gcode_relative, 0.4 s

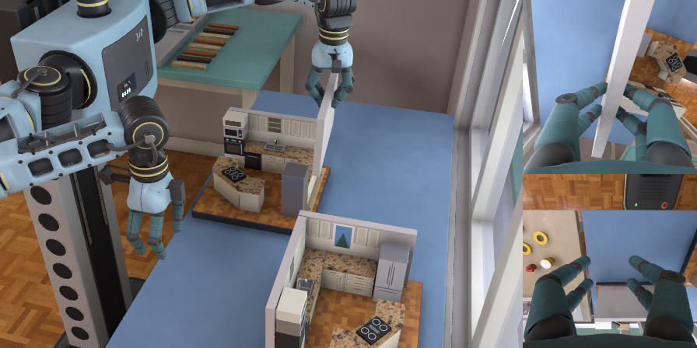R 327 -347 227, 0 0 -100, -2 100 0, 50, tips 19 -33 131, 19 33 131, -19 33 131, -19 -33 131. L 521 117 278, 0 0 -100, -96 -28 0, 10, tips 18 17 130, 19 -9 131, -19 -17 130, -19 9 130. Base. Camera 708 -1006 894, -23 77 -59, 96 29 0

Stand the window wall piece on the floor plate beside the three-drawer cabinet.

T1 G91 G1 X0.0 Y0.0 Z0.0 A0.0 B0.0 C0.0 S51.1
T2 G91 G1 X1.2 Y5.2 Z-87.7 A0.1 B0.1 C-0.8 S0.0
